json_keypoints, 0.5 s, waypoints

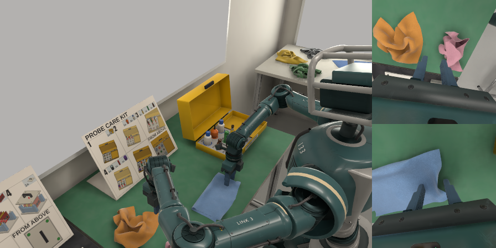R 400 -78 817, 1 6 -100, 2 -100 -6, 43. L 445 323 955, 1 0 -100, -100 0 -1, 30. Base. Camera -7 807 1753, 49 -67 -56, -81 -59 0
{"right": {"points": [398.5, -84.9, 936.6, 399.0, -46.0, 818.7, 400.4, -109.2, 814.9]}, "left": {"points": [444.4, 323.9, 1075.1, 420.3, 323.5, 954.9, 470.6, 323.2, 955.4]}, "base": [0.0, 0.0, 0.000]}

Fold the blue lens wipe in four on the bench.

{"right": {"points": [399.7, -82.2, 933.2, 400.1, -48.1, 813.9, 401.6, -111.4, 812.6]}, "left": {"points": [444.4, 324.0, 1074.9, 420.3, 323.5, 954.7, 470.5, 323.3, 955.1]}, "base": [0.0, -0.1, 0.000]}
